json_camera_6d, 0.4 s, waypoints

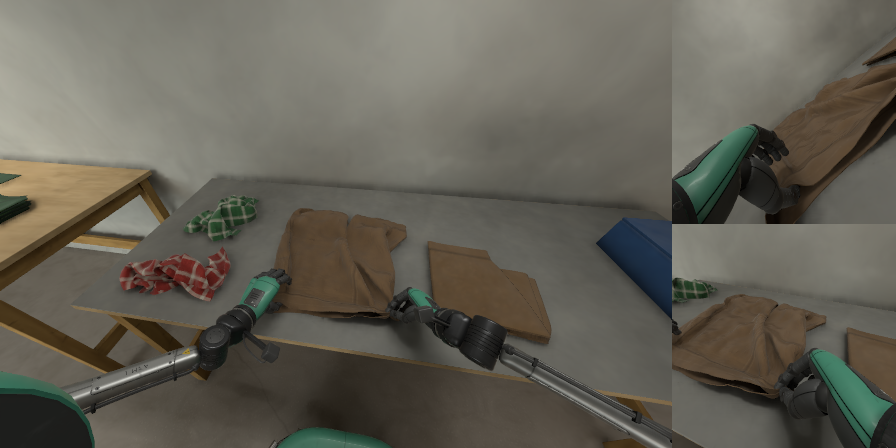R 141 226 562, -52 57 64, 13 -68 72, 0, tips 12 51 120, 22 55 126, 4 59 126, -12 50 121, -28 51 109. L -146 189 620, 19 28 94, -28 93 -22, 44, tips 15 -17 124, 21 -76 125, 4 -77 125, -13 -77 122, -28 -79 109. Base. Head 8 38. Camera 584, -1 -75 -66
{"right": {"position": [0.141, 0.226, 0.562], "rotation": [-0.844, -0.461, -0.276, 0.135, -0.679, 0.721], "gripper": 0.000, "thumb": [0.012, 0.051, 0.120], "index": [0.022, 0.055, 0.126], "middle": [0.004, 0.059, 0.126], "ring": [-0.012, 0.050, 0.121], "little": [-0.028, 0.051, 0.109]}, "left": {"position": [-0.146, 0.189, 0.620], "rotation": [0.941, 0.223, -0.256, -0.281, 0.935, -0.217], "gripper": 0.044, "thumb": [0.015, -0.017, 0.124], "index": [0.021, -0.076, 0.125], "middle": [0.004, -0.077, 0.125], "ring": [-0.013, -0.077, 0.122], "little": [-0.028, -0.079, 0.109]}, "base": [0.000, 0.000, 0.000], "head": [0.139, 0.664]}

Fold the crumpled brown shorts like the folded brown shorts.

{"right": {"position": [0.141, 0.226, 0.562], "rotation": [-0.843, -0.461, -0.276, 0.135, -0.679, 0.722], "gripper": 0.000, "thumb": [0.019, 0.074, 0.105], "index": [0.019, 0.034, 0.116], "middle": [0.005, 0.045, 0.119], "ring": [-0.012, 0.049, 0.121], "little": [-0.028, 0.051, 0.109]}, "left": {"position": [-0.143, 0.190, 0.618], "rotation": [0.940, 0.223, -0.257, -0.281, 0.935, -0.216], "gripper": 0.044, "thumb": [0.015, -0.018, 0.124], "index": [0.021, -0.077, 0.125], "middle": [0.004, -0.077, 0.125], "ring": [-0.013, -0.072, 0.122], "little": [-0.028, -0.075, 0.109]}, "base": [0.000, 0.000, 0.000], "head": [0.138, 0.662]}
